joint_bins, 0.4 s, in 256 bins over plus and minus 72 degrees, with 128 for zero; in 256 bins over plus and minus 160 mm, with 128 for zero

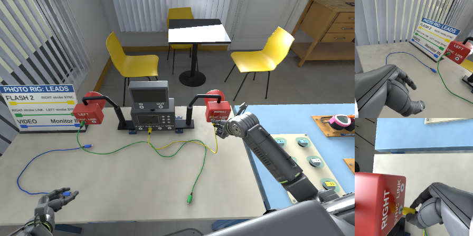R joints -1 36 -7 110 30 -69 158, 510 -298 116, 81 43 -40, -18 -47 -87, 2, tips 12 30 104, 13 52 105, 6 38 53, -9 36 47, -18 35 43. L joints -43 61 -7 136 -17 -48 147, 360 281 129, 56 -53 -63, -56 -81 17, 15, tips 12 -20 104, 12 -59 105, 6 -37 63, -8 -34 56, -18 -33 50. Torso joints 880. Base. Head -15 50. Camera 125 -20 686, 62 -17 -77, -26 -97 0

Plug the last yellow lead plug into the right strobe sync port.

130 128 127 127 128 128 128 0 129 133 124 129 123 124 128 128 128 128 128 128 128 128 128 128 128 128 128 128 128 128 49 128 128 128 128 128 128 128 128 128 128 128 128 128 128 128 128 128 128 128 128 128
